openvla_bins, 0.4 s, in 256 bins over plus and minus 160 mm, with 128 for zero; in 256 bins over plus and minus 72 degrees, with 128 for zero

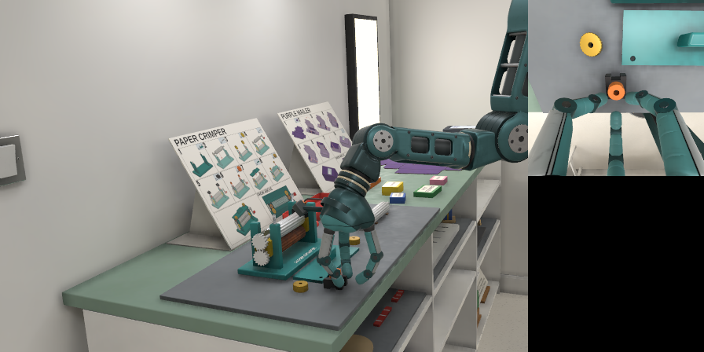R 154 179 1008, 8 98 19, 86 -16 49, 28, tips 0 -23 152, 21 12 153, -17 10 151. Base. Camera 1277, -7 -98 -19

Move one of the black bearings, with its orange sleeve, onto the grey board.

128 130 128 128 128 128 22 128 128 128 128 128 128 128 128 128 128 128 128
